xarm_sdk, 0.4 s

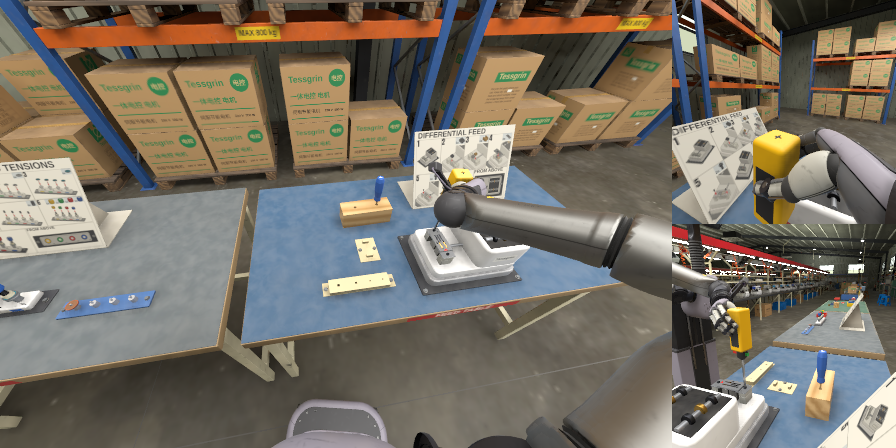R 610 -289 288, 79 2 -61, 19 -95 23, 36, tips 19 14 107, 18 65 107, 2 60 107, -11 56 104. Base. Camera 128 3 654, 67 3 -74, 5 -100 0
arm.set_servo_cartesian([609.6, -288.8, 287.5, 159.6, -49.5, 27.3])
arm.set_gripper_position(379)
arm.move_thumb(19.0, 14.2, 106.9)
arm.move_index(18.4, 65.2, 106.6)
arm.move_middle(2.3, 60.2, 106.9)
arm.move_ring(-11.3, 55.9, 103.6)
base.move(0.0, 0.0, 0.0)

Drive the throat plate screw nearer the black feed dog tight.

arm.set_servo_cartesian([609.8, -288.7, 280.7, 160.5, -49.2, 26.6])
arm.set_gripper_position(221)
arm.move_thumb(16.0, 47.8, 98.2)
arm.move_index(17.9, 55.2, 105.5)
arm.move_middle(3.2, 46.6, 102.0)
arm.move_ring(-10.2, 45.9, 100.1)
base.move(0.0, 0.1, 0.0)
